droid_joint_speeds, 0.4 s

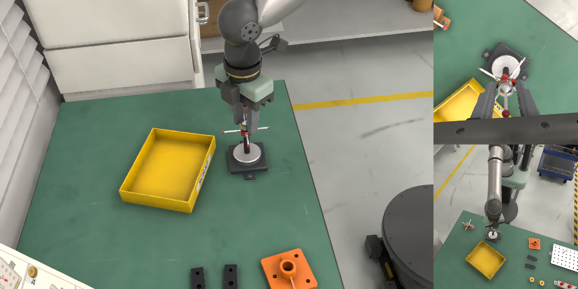R joints -1 45 18 68 -14 69 -19, 667 121 112, 0 0 -100, -61 79 0, 30. Torso joints 453. Camera 715 765 696, 2 -71 -70, -99 6 -8

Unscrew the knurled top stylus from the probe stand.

[-0.24, -0.04, -0.44, 0.00, 0.33, -0.03, 1.83, 0.73, 0.000]
